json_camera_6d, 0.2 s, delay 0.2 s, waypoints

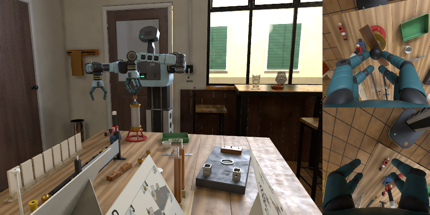R -460 -69 1846, 1 98 18, 96 -6 27, 66, tips 19 -41 131, 19 41 131, -19 41 131, -19 -41 131. L -180 -105 1614, 2 98 18, 93 5 -37, 22, tips 19 18 131, 19 -20 131, -19 -12 129, -19 13 129. Base. Camera 514, -1 -98 -18
{"right": {"position": [-0.460, -0.069, 1.846], "rotation": [-0.277, -0.169, 0.946, 0.961, -0.063, 0.270], "gripper": 0.066, "thumb": [0.019, -0.041, 0.131], "index": [0.019, 0.041, 0.131], "middle": [-0.019, 0.041, 0.131], "ring": [-0.019, -0.041, 0.131]}, "left": {"position": [-0.180, -0.105, 1.614], "rotation": [0.370, -0.178, 0.912, 0.929, 0.049, -0.367], "gripper": 0.022, "thumb": [0.019, 0.018, 0.131], "index": [0.019, -0.020, 0.131], "middle": [-0.019, -0.012, 0.129], "ring": [-0.019, 0.013, 0.129]}, "base": [0.000, 0.000, 0.000]}

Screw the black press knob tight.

{"right": {"position": [-0.461, -0.069, 1.846], "rotation": [-0.282, -0.167, 0.945, 0.959, -0.058, 0.276], "gripper": 0.067, "thumb": [0.019, -0.041, 0.131], "index": [0.019, 0.041, 0.131], "middle": [-0.019, 0.041, 0.131], "ring": [-0.019, -0.041, 0.131]}, "left": {"position": [-0.192, -0.104, 1.628], "rotation": [0.977, -0.053, 0.208, 0.214, 0.175, -0.961], "gripper": 0.005, "thumb": [0.019, -0.007, 0.119], "index": [0.019, 0.016, 0.112], "middle": [-0.019, 0.013, 0.115], "ring": [-0.019, -0.013, 0.115]}, "base": [0.000, 0.000, 0.001]}
